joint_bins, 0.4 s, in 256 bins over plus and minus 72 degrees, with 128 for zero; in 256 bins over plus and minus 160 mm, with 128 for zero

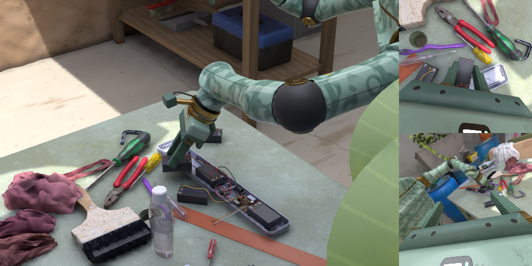R joints 68 33 -17 92 -91 106 -70, 550 -143 288, -15 98 -16, 97 11 -22, 110. L joints 112 48 -108 106 -148 80 60, 638 262 52, 50 13 -85, 24 -97 -1, 34. Torso joints 151. Camera 351 1453 870, 16 -84 -53, -99 -17 -3

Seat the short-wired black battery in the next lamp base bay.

128 128 128 128 128 128 128 255 126 137 131 131 146 101 90 3 128
